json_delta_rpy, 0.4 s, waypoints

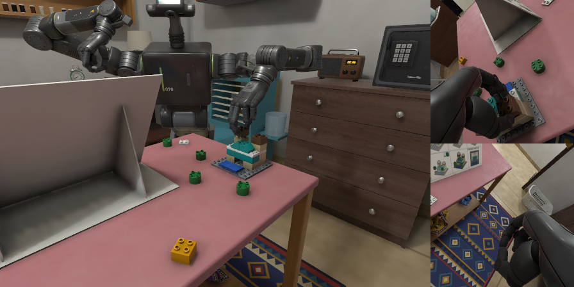R 357 -240 234, 0 0 -100, 87 -50 0, 0, tips 18 40 104, 20 54 107, 7 45 65, -10 42 58, -21 41 52. L 533 255 98, -1 1 -100, -73 68 1, 25, tips 15 -27 124, 24 -67 125, 7 -67 125, -10 -43 56, -22 -42 51. Base. Camera 1223 198 317, -93 -3 -36, -3 100 0

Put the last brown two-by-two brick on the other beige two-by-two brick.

{"right": {"position": {"x": -0.1, "y": 0.0, "z": 0.0}, "thumb": {"thumb_x": 1.6, "thumb_y": 10.1, "thumb_z": -5.6}, "index": {"index_x": 2.1, "index_y": -9.5, "index_z": -5.6}, "middle": {"middle_x": 0.0, "middle_y": -0.4, "middle_z": -1.7}, "ring": {"ring_x": 0.0, "ring_y": 0.5, "ring_z": -1.7}, "little": {"little_x": 0.1, "little_y": 0.9, "little_z": -0.8}}, "left": {"position": {"x": -0.1, "y": 0.5, "z": -7.7}, "rotation": {"roll": 0.0, "pitch": 0.2, "yaw": 0.8}, "grip": 0.11, "thumb": {"thumb_x": 4.6, "thumb_y": -34.8, "thumb_z": -14.9}, "index": {"index_x": -3.1, "index_y": 18.6, "index_z": -6.1}, "middle": {"middle_x": -1.5, "middle_y": 17.0, "middle_z": -7.0}, "ring": {"ring_x": -0.1, "ring_y": -0.3, "ring_z": -0.1}, "little": {"little_x": 0.4, "little_y": 0.0, "little_z": -0.1}}}
